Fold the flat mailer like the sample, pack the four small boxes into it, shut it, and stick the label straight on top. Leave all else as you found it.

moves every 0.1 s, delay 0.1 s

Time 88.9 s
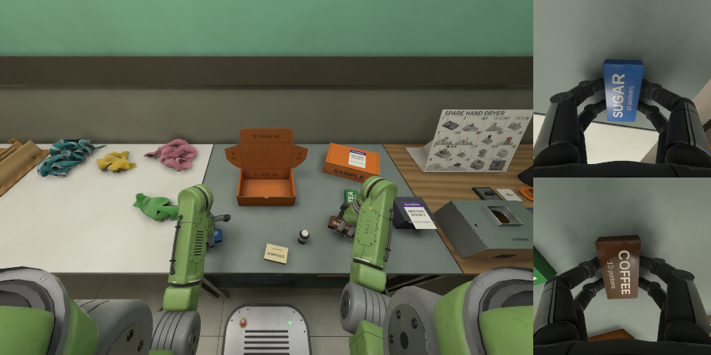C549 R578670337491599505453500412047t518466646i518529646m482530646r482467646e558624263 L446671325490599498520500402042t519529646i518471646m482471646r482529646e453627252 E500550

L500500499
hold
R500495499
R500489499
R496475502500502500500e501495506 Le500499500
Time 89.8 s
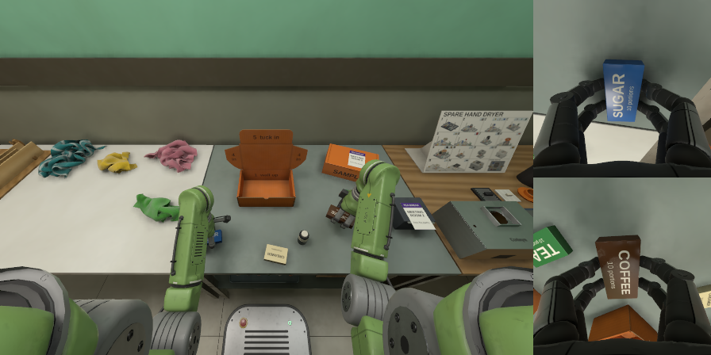C549 R569652344492599506441500419047t518466646i518529646m482530646r482467646e557617270 L446672325490599498520500402042t519530646i518471646m482471646r482529646e453628252 E500550

R449472535500523500500e490487531
R447481536500525501500e487486530 Le500501500
R446490537500526501500e484488531
R445496537501526500500e480493533
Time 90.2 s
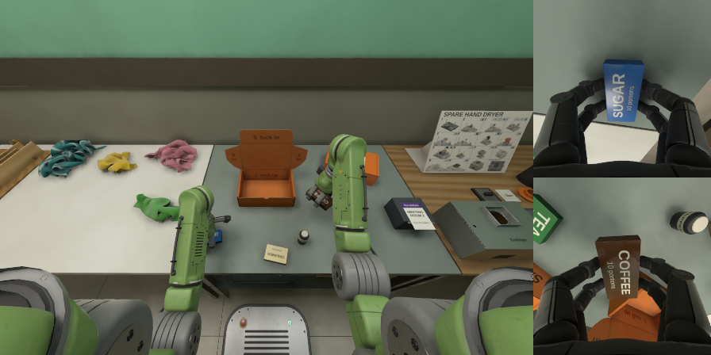C549 R548644359495600508417500445047t518466646i518529646m482530646r482467646e552612283 L446672325490599498520500402042t519530646i518471646m482471646r482529646e454629252 E500550

R444497538501526500500e477497537 Le500500501
R444498538501526501500
R445498539501526501500
R450507535502524501500
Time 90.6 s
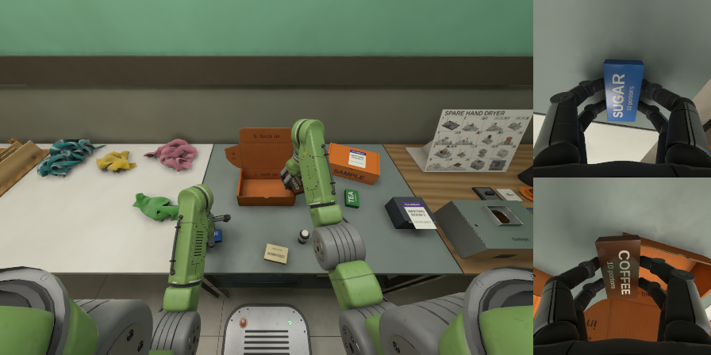C550 R525642375498600509402500479047t518466646i518529646m482530646r482467646e541608299 L446671325490599498520500402042t519530646i518471646m482471646r482529646e454627252 E500550

R459522529502520500500
R473539518501513501500
R488549509501506501500
R498549502502502501500
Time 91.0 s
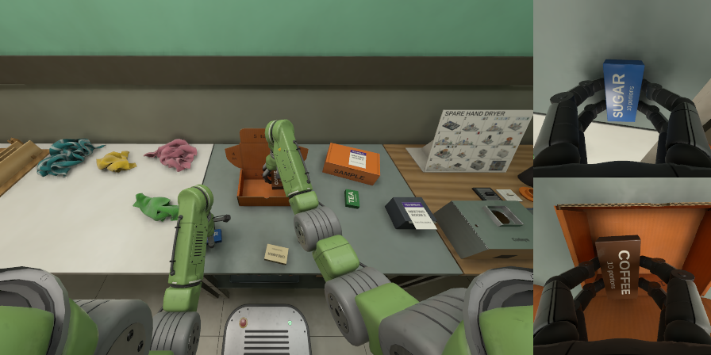C550 R513653383501600509400501499047t518466646i518529646m482530646r482467646e535610306 L447671325490599498520500402042t519530646i518471646m482471646r482529646e454627251 E500550

R502537499
R502526498
R502521499
R501515499
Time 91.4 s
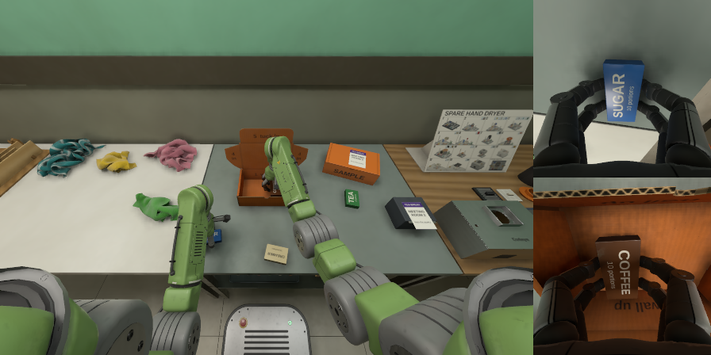C550 R512667383500599510400500500047t518466646i518529646m482530646r482467646e535617304 L446671325490599498520500402042t519530646i518471646m482471646r482529646e454627251 E500550

R501507499
hold
hold
R501502499t500503500i500494499m500493499r500508499 L500493499
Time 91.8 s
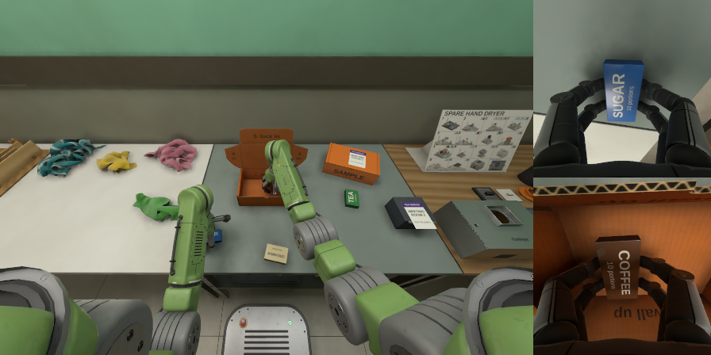C549 R513670384500599511400500500047t518466646i518529646m482530646r482468646e535619304 L446671325490599498520500402042t519530646i518471646m482471646r482529646e454627252 E500550

R501501499t501500500i500499500m500499500r500501500 L501484500500501500500
R501500499t500499500i500501500m500501500r500499500 L506466506501506500500
R501497499t500498500i500502500m500502500r500499500 L512452514503512500500
R501488499t500498500i500502500m500502500r500498500 L521451524506522501500
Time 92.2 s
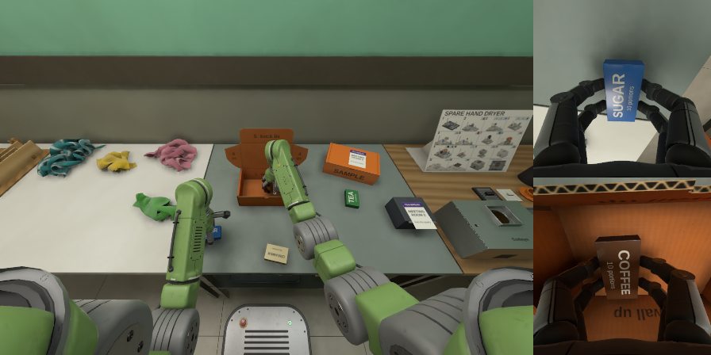C550 R513669384500599511400500500051t518464646i518531646m482532646r482465646e535619304 L449658328490599501512502401042t519530646i518471646m482471646r482529646e454621254 E500550

R501476499t500497500i500503500m500503500r500498500 L528460533507531502500
R501457499t500492500i500511500m500511500r500491500 L532469538505535502500
R504445498t500487500i500517500m500516500r500487500 L532476540502536501500
R517446497499501500500t500483500i500520500m500519500r500483500 L532484540497536501500
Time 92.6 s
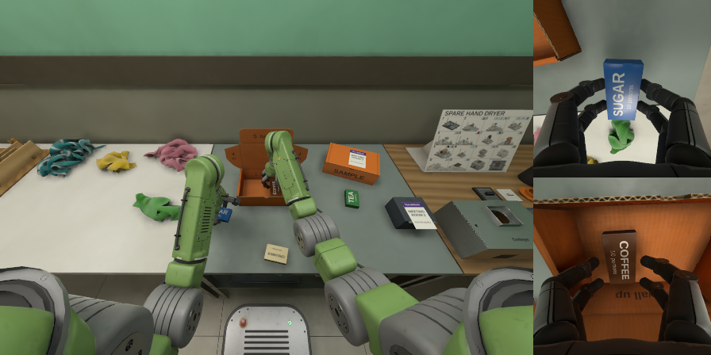C550 R513657383500599511400500500062t518459646i518536646m482537646r482461647e535616305 L459646341490599511472508404042t519530646i518471646m482471646r482529646e455615262 E500550

R534458494499503500500t500486500i500517500m500516500r500485500 L532491540494536501500
R550477492499504500500t500493500 L533496541494536502500
R561492490499505500500 L533498541497537501500
R566500489499506500500 L534498541499537500500m500501500r500498500e515486539
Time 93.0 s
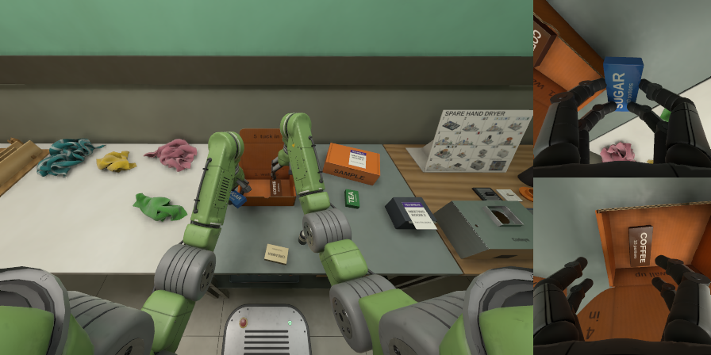C550 R531643381500599511400500505096t519444646i518556646m482556647r482444647e543610303 L474643360493599507424499435042t519530646i518471646m482486643r482514643e462606284 E500550

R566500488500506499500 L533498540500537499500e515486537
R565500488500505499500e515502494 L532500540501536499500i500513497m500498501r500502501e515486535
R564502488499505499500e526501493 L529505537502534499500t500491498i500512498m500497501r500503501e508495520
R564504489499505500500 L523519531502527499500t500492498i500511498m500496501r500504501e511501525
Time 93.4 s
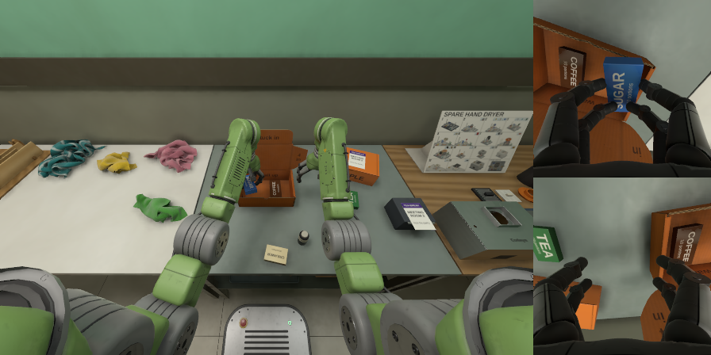C550 R558645377501599511401500513096t519444646i518556646m482556647r482444647e554612299 L487645377497600509402499481043t519530646i518471646m482485643r482515644e468601298 E500550

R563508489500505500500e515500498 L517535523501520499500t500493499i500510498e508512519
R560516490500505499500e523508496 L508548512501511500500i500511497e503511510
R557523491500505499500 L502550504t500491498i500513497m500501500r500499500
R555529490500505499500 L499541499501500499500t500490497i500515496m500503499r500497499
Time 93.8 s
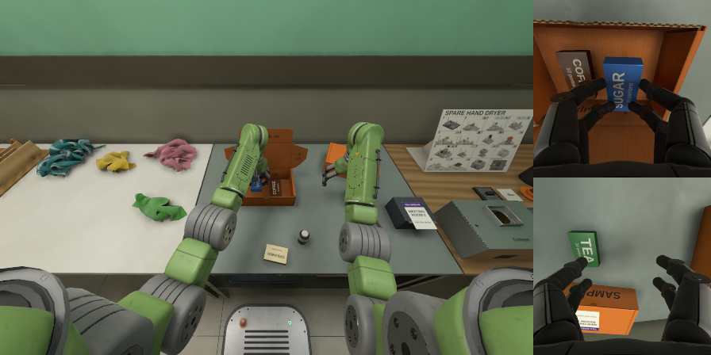C550 R580648373501599510402499519096t519444646i518556646m482556647r482444647e562612296 L491657383499600509400499500043t519530647i518471646m482483644r482517644e470602303 E500550

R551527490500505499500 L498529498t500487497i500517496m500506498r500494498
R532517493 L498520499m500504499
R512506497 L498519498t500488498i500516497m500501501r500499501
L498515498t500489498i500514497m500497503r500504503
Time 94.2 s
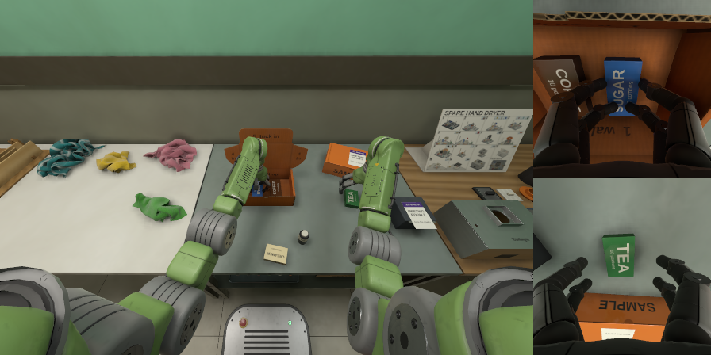C549 R597658371502599510403500524096t519444646i518556646m482556647r482444647e569617296 L492667384500599511400500500042t519530647i518471647m482487641r482513641e469607303 E500550

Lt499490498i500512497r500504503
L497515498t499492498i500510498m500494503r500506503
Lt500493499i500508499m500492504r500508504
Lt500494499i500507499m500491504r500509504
